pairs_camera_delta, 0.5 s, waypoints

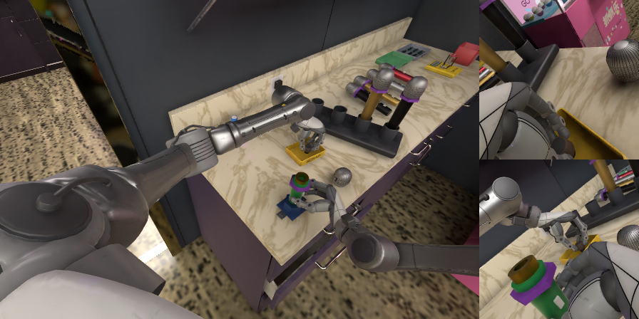R 167 97 674, -81 -10 58, 50 -64 59, 30, tips 15 27 134, 24 73 135, 6 74 135, -12 70 131. L 255 -46 870, 1 68 73, -99 13 -11, 19, tips 16 -33 134, 25 -67 135, 6 -69 135, -11 -62 131. Base. Camera 640, 0 -68 -73

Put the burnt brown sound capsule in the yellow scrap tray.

R: position x=-1 y=+0 z=+0 rotation rx=-0.1 ry=-0.2 rz=+0.1 grip=-15 thumb thumb_x=-3 thumb_y=+32 thumb_z=-11 index index_x=-2 index_y=-18 index_z=-6 middle middle_x=+0 middle_y=-10 middle_z=-3 ring ring_x=+0 ring_y=-5 ring_z=-1 | L: position x=+0 y=+1 z=+2 rotation rx=-0.1 ry=-0.1 rz=+0.1 grip=+3 thumb thumb_x=+0 thumb_y=+1 thumb_z=+0 index index_x=+0 index_y=-2 index_z=+0 middle middle_x=+1 middle_y=-1 middle_z=+0 ring ring_x=+0 ring_y=-2 ring_z=+0 | base forward=+0 left=+0 turn_left=+0.0
